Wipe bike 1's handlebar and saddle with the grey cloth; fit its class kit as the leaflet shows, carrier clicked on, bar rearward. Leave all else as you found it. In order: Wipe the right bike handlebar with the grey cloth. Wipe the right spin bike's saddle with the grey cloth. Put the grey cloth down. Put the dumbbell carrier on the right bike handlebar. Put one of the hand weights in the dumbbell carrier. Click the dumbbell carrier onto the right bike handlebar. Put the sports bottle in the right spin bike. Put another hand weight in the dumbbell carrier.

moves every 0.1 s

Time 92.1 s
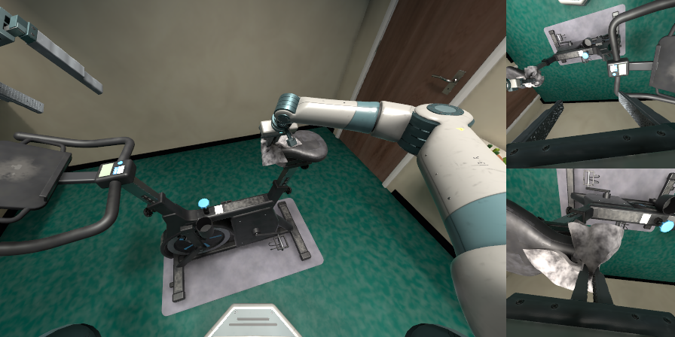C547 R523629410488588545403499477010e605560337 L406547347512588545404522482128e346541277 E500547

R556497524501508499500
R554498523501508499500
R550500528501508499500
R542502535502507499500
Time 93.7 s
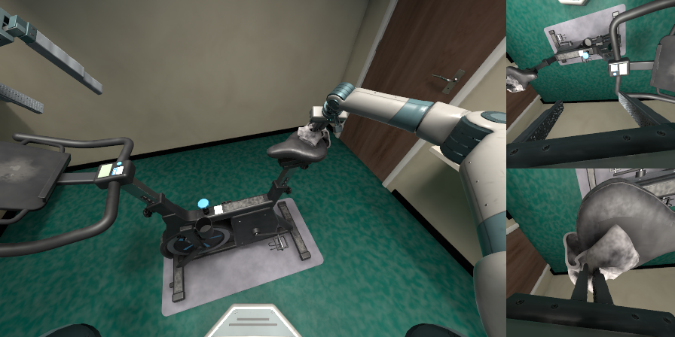C547 R579628430502586550400499506010e625559325 L405547347512588545404522482128e345541276 E500547

R521502447496504499500
R512505445496503499500
R503507444496502500500e524499479
R496508445496501500500e520498482
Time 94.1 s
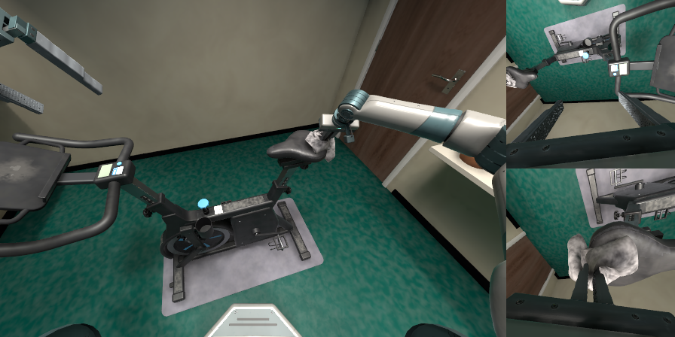C547 R583628414504587549400500509010e636558316 L405548347512588545404522482128e345541275 E500547

R487509446496499500500
R476509451496497500500
R465508462496495500500
R456506476497493500500
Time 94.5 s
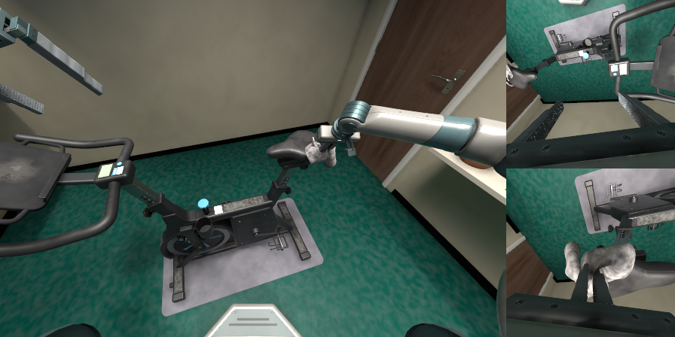C547 R579630400504588547400500507010e639558313 L405547347512588545404522482128e345541276 E500547

R450501492498492501500
R447498504499491501500e470500526
R447496514499491501500e465498529
R451495520500491501500e467497526
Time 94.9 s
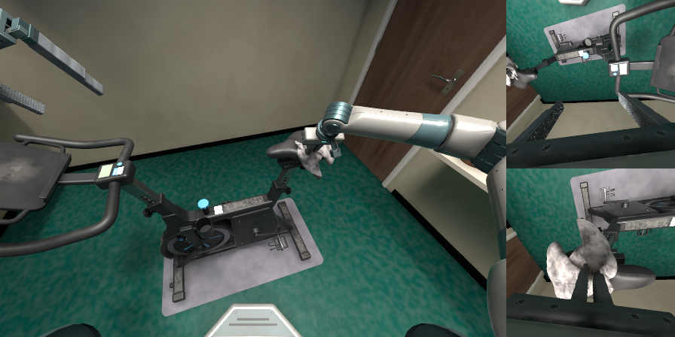C547 R562630399500589545400501498010e631559320 L405548347512588545404522482128e345541276 E500547

R465496516
R480497509501496501500
hold
hold
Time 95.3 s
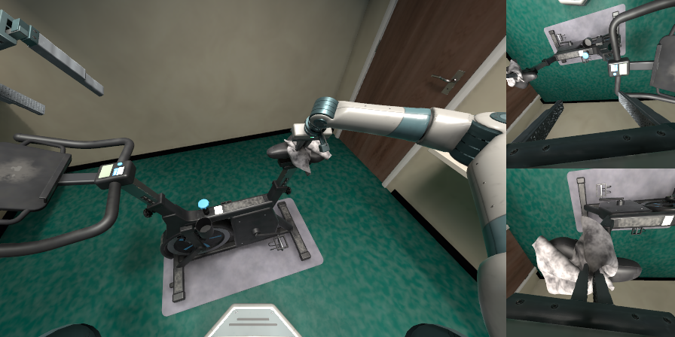C547 R553630403497589545400501493010e625558325 L405548347512588545404522482128e345541276 E500547

hold
hold
hold
R494498515501498501500
